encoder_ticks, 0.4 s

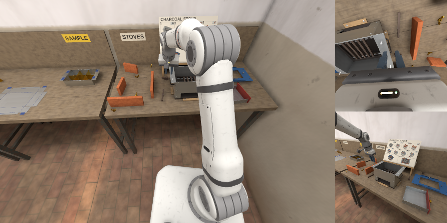R joints -21 33 80 -6 51 21, 687 218 205, 28 1 -96, -5 100 0, 22. Torso joints 469. Base. Camera -1 158 674, 62 6 -78, 10 -100 0
1811,2425,2964,1976,2632,2292,22,469,0,0,2048

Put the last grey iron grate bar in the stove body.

1740,2393,3149,1892,2460,2450,22,469,0,0,2048
